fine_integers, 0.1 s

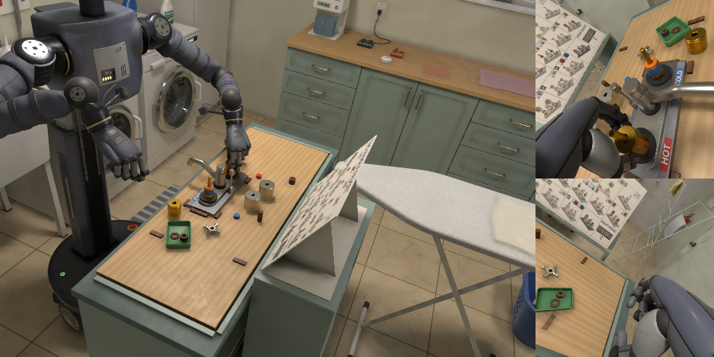R 508 -292 1124, 0 0 -100, 100 9 0, 21, tips 16 22 107, 17 71 108, 6 44 74, -10 40 66, -22 38 59. L 497 161 934, 0 0 -100, -81 59 0, 31, tips 15 -24 124, 24 -72 125, 6 -69 125, -10 -43 56, -22 -42 51. Base. Camera 1193 -857 1774, -39 72 -58, 83 55 12
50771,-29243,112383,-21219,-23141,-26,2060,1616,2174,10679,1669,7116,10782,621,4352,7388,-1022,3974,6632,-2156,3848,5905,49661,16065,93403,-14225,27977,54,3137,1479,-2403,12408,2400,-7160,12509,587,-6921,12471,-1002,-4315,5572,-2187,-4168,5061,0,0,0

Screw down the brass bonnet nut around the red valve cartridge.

50748,-29339,112367,-21216,-23137,-38,2054,1612,2169,10679,1655,7119,10775,622,4353,7398,-1025,3979,6651,-2087,3857,5853,49486,15817,93439,-13825,28186,54,1663,1410,-5892,11013,2218,-5344,12009,591,-5569,11977,-1014,-4342,5560,-2131,-4124,5125,3,2,-3
